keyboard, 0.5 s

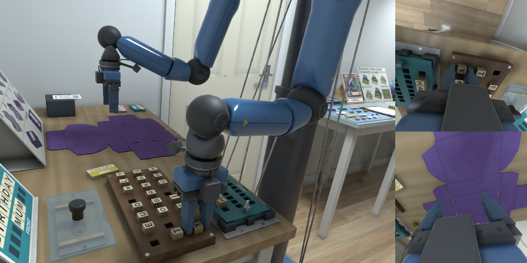R -281 257 936, 0 100 0, -47 0 88, 94. L 29 354 461, 0 100 0, -88 0 -48, 29. Base. Camera 369, 3 33 94, 100 -9 0

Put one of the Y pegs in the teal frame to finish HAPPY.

L> r7 x29
